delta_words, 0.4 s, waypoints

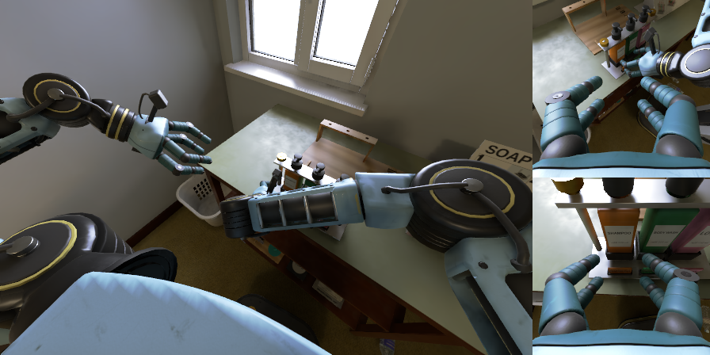R 46 451 303, 43 64 63, 83 0 -56, 55, tips 18 -36 131, 19 35 131, -19 36 131, -19 -35 131. L -147 284 303, 75 64 16, 22 -1 -98, 49, tips 18 33 131, 19 -32 131, -19 -33 131, -19 33 131. Base. Camera 535, 0 77 64, 100 0 0

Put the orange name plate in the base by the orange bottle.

R right 19 up 55 near 50 tipaway 0 open 1t500500500i500500500m500500500r500500500 L right 0 open 1t500500499i500499499m500499500r500500500 B500500500
